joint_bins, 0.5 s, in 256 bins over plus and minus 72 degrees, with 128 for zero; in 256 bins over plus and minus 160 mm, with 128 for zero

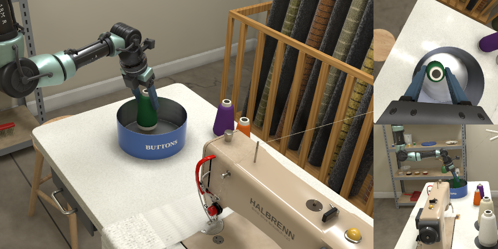R joints -91 -8 33 100 7 -72 172, 272 317 97, 15 33 -93, 91 -40 0, 47. Torso joints 777. Camera 509 -730 758, -9 82 -56, 99 15 5

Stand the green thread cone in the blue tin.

129 129 127 122 128 133 127 197 128
